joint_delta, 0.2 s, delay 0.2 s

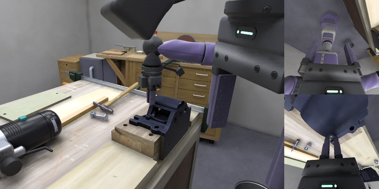R joints 18 76 -5 69 73 -95 151, 274 -492 1041, -1 1 -100, -17 99 1, 11. L joints 103 12 -71 88 -80 112 -100, 328 -14 1221, 0 0 -100, 0 -100 0, 68. Torso joints 480. Camera 442 103 1313, -21 -90 -38, -98 21 3

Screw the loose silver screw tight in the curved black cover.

R471512508514519517373500 L500501500501500500501500
